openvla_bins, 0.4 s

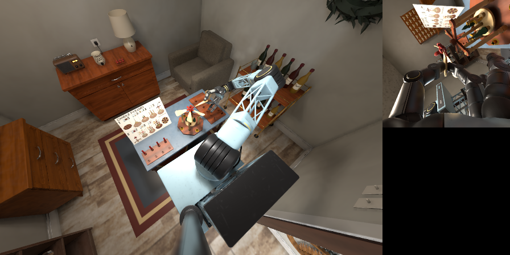R 133 -234 1111, -85 53 1, 45 72 53, 0, tips 0 -13 175, 30 100 175, 0 7 177, -30 100 175. Camera 1150, 0 -49 -87

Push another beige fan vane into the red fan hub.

122 132 128 128 127 126 0 128 128 128 128 128 128 128 128 128 128 128 128
